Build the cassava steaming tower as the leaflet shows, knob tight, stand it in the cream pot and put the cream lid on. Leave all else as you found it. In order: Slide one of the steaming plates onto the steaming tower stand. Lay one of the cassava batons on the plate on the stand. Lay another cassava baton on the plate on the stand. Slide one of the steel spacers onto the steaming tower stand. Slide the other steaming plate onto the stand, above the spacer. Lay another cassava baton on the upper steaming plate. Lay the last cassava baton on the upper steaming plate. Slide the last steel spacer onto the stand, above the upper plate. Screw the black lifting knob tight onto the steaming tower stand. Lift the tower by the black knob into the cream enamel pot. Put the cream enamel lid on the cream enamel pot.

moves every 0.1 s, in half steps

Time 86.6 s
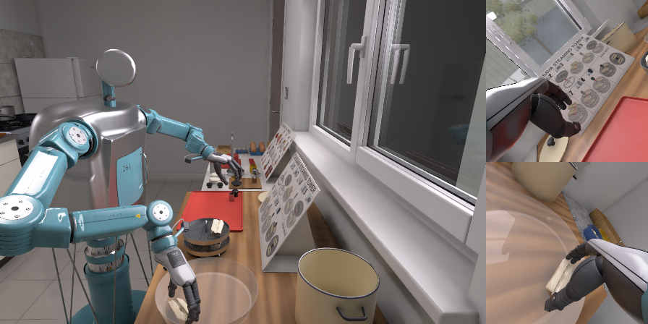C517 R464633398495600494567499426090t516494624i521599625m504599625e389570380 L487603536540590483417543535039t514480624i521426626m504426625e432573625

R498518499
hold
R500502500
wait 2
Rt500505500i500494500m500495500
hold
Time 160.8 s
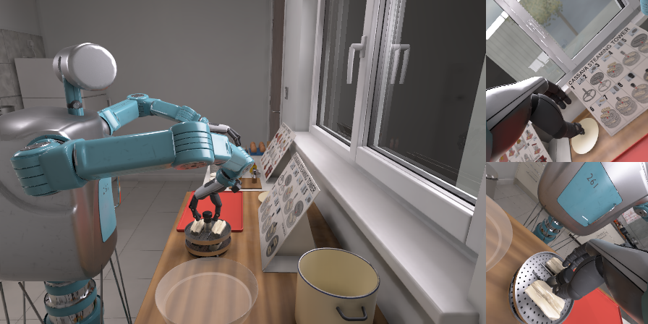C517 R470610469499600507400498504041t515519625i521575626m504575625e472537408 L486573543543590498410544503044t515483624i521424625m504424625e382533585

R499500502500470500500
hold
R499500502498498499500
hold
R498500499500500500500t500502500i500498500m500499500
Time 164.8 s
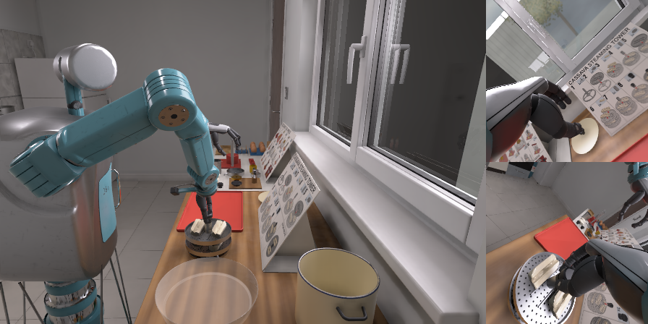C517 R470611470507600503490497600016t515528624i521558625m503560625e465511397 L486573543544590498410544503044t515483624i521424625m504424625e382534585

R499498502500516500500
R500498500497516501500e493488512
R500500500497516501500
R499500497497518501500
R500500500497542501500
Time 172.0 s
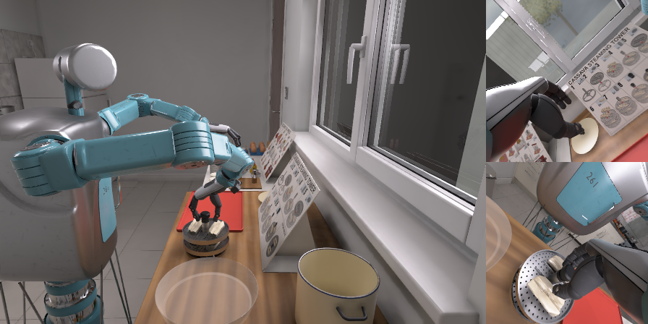C517 R470611469499600507400498505041t515518625i521574625m504575625e472537408 L486573544543590498410543503044t515483624i521424625m504424625e382533585

R499498502500468500500
hold
R499500502498498499500
hold
R498500499500500500500t500502500i500499500m500499500
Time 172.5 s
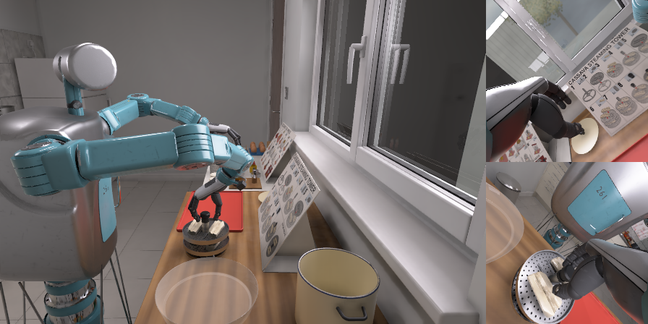C517 R470611470498600507400499490041t515518625i521574625m504575625e471538412 L486573543544590498410544503044t515483624i521424625m504424625e382533585

Rt500506500i500495500m500495500
R500500500
Rt500506500i500495500m500495500
Rt500506500i500494500m500495500
Rt500506500i500495500m500495500
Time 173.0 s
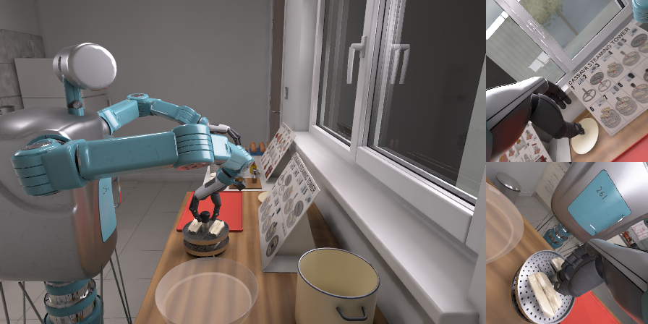C517 R470611470498600507400498490028t515526625i521568626m504569625e471538412 L486573543544590498410544503044t515483624i521424625m504424625e382533585

Rt500506500i500499500m500498500
Rt500505500m500501500
Rt500506500
Rt500506500
Rt500506498i500494499m500496499
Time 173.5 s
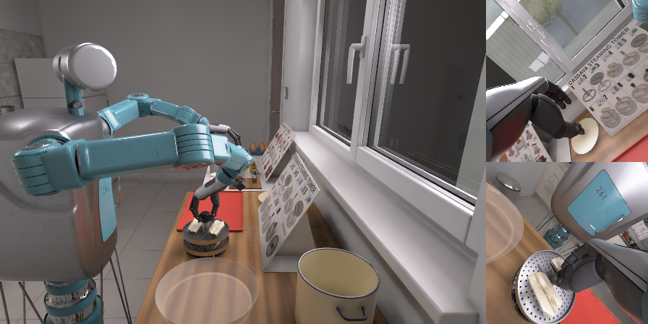C517 R470611470498600507400498490021t515533625i521568626m504569626e471538412 L486573543544590498410544503044t515483624i521424625m504424625e382533585

Rt501515494i500487496m500492497
Rt502523490i499482494m501489496
Rt503525490i499482494
Re498488508
Ri499484495e495478513
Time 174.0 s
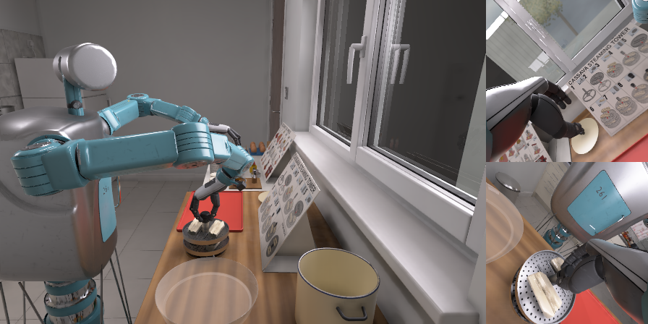C517 R470611470497600507400498490016t516534624i521565625m504566625e471538413 L486573543543590498410544503044t515483624i521424625m504424625e382533585

R500498500500508500500
R500500500500524500500e505502471
R500500500501550498500
R500500500499580497500
R499500502499600497500
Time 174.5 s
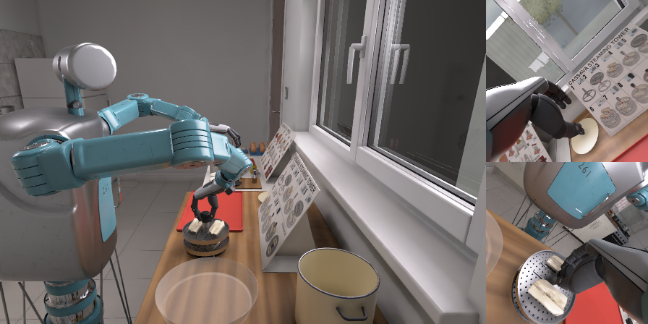C517 R470611469501600506406499534016t516534624i521565625m504566625e472535404 L486573543544590498410544503044t515483624i521424625m504424625e382533585

R499500502500608500500
R501500503502610501500
R500500504501612498500
R501500503501592498500
R502500501500554500500
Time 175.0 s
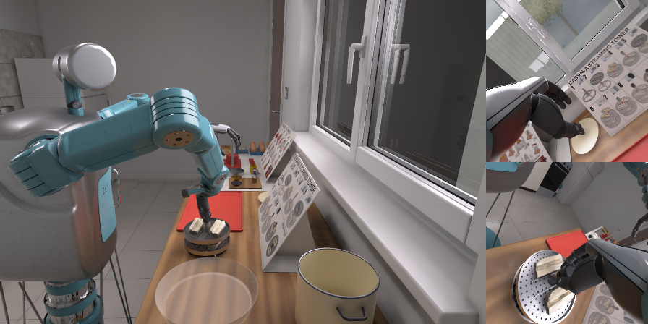C517 R469611470506600504468498595016t516534624i521565625m504566625e468519391 L486573543544590498410544503044t515483624i521424625m504424625e382533585

R502500501500526500500
R503500502500518500500
R502500501498516499500
R502500501498516499500
R502500501498516499500
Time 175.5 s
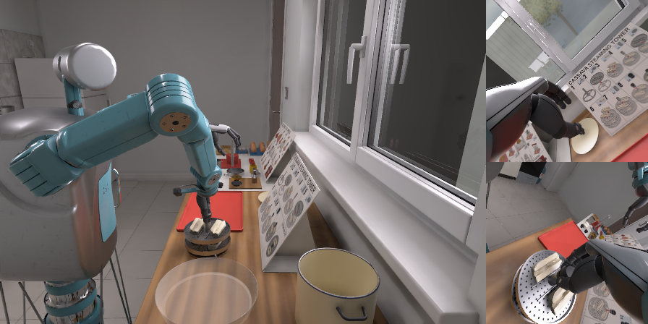C517 R469611470506600503484498599016t516534624i521565625m504566625e466513395 L486573543544590498410544503044t515483624i521424625m504424625e382533585

R502500501500518500500
R502498501500518500500
R501498503500516500500
R501498503498516499500e493488512
R500500500498518499500
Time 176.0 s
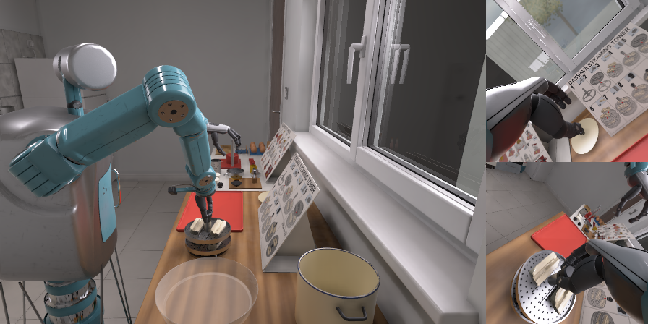C517 R470611470507600503499497600016t516534624i521565625m504566625e464509398 L486573543543590498410544503044t515483624i521424625m504424625e382533585

R501500498498520499500
R500498500498546499500
R501498503500582500500e494492522
R502500504500604500500e510520519
R502500501499608502500e527556513
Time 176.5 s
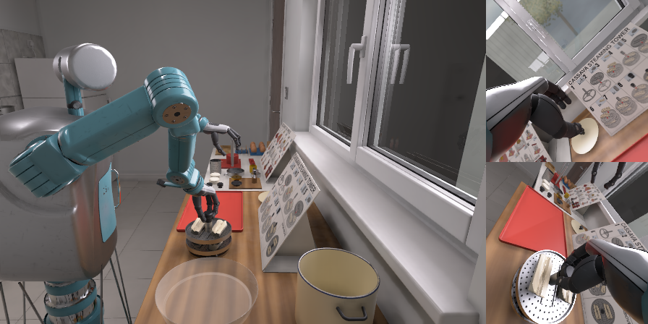C517 R470611471507600498559497581016t516534624i521565625m504566625e464510402 L486573543544590498410544503044t515483624i521424625m504424625e382533585

R503500499499610502500e536584518
R503500499497612501500e535602531
R504500498497610501500e518592557
R502500497497610501500
R502500497498610499500
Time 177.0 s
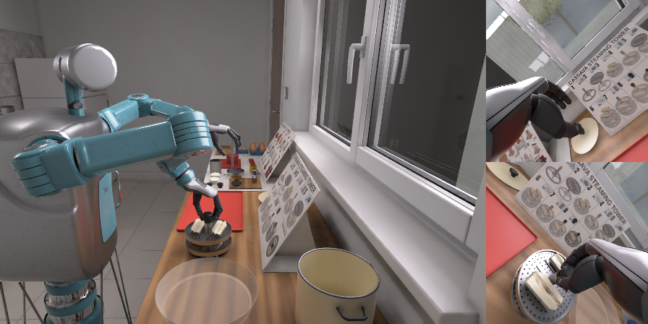C517 R470611471501600493600499493016t516534624i521565625m504566625e470531412 L486573543543590498410543503044t515483624i521424625m504424625e382534585

R504500498498610499500t501525490m500493498e486534570
R503500499500610500500e487550555
R501500498500610500500e494582535
R500500496499608502500
R500500496499604502500e489530528
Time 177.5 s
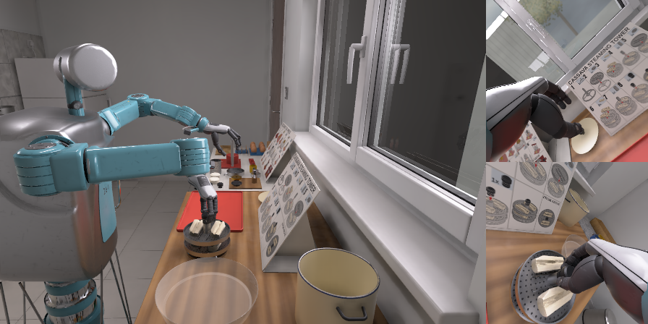C517 R470611470495600495556498417016t515534624i521565625m504566625e467547425 L486573543543590498410543503044t515483624i521424625m504424625e382533585

R496502500499574502500e480448539
R498500499500544500500e471400543
R503500499503526499500e477426528
R503500499503520499500e484460516
R503500499502516501500e487474511
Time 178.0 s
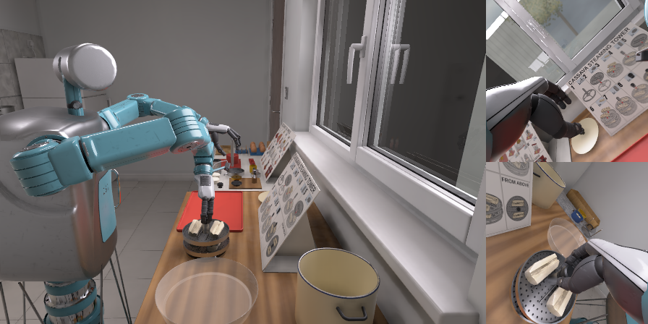C517 R470611470494600497514498401016t514534624i521565625m504566625e462533434 L486573543543590498410544503044t515483624i521424625m504424625e382533585

hold
hold
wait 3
Rt502514496i500491498m500496499
R500500500503496499500t500501500i500499500m500499500
R500500500502482501500t500499500i500501500m500501500e510508487
